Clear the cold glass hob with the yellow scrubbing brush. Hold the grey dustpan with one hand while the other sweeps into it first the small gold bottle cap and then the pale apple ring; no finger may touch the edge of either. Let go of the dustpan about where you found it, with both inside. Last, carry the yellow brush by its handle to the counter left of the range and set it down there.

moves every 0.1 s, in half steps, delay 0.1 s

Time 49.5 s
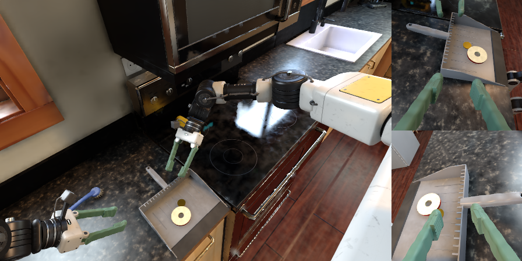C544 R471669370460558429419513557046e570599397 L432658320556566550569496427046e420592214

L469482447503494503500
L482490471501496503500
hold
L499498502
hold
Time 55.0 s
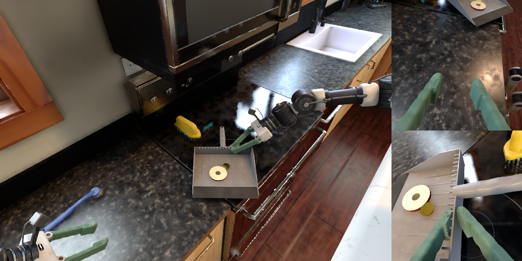C544 R534677407420557483492518598002e666604397 L426653308551567554572500431046e421589201

R577500577500522500500
R576500581497520501500
R573500584497518501500
R570500587500518500500
R567498588500516500500
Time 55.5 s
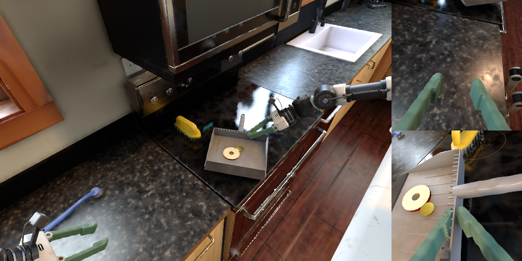C544 R555677429418557499511518598002e676595393 L425653308551567554572500431046e421589201

R568498586500514500500
R567498588499514502500
R565500588499514502500
R565500589500514500500
R560500592500514500500
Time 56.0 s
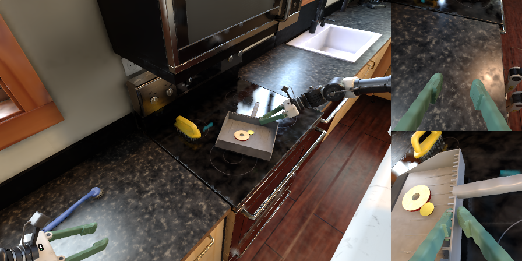C544 R571677450418557508522518596002e678593392 L425653308551567554572500431046e421589201

R552500596500512500500
R540502600499510502500
R531502603500510500500
R521504594500508500500
R514504583500506500500
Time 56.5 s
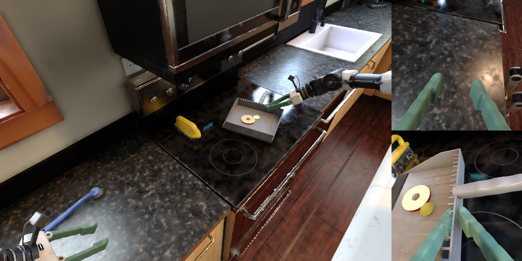C544 R585678479420557517532518593002e666601398 L426653308551567554572500431046e421589201

R510510565503506499500
R506522540508510496500
R503526516508508496500
hold
R500502500500502500500
